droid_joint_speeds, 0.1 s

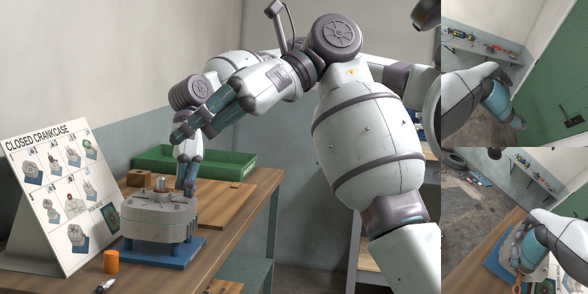R joints 126 33 -107 98 124 -51 -50, 677 29 985, 0 0 -100, -17 98 0, 9, tips 24 37 133, 26 79 135, 9 54 91. L joints 36 56 33 139 25 -115 108, 532 588 1232, 79 5 -61, 9 -100 4, 68, tips 21 2 153, 21 -118 155, 9 -54 93. Torso joints 441. Base. Camera 272 1553 1380, 21 -96 -17, -97 -23 7

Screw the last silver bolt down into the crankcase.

[-0.27, -0.38, 0.34, -0.62, 0.26, -1.29, -1.56, 0.92, -0.002, 0.011, 0.004, 0.000, 0.000, 0.000, 0.000, 0.000, 0.000, 0.01, 0.01, -0.03, 0.00, 0.00, -0.01, 0.01, 0.43, 0.000, 0.000, 0.000, 0.000, 0.000, 0.000, 0.000, 0.000, 0.000, 0.000, 0.000, 0.000, 0.00]
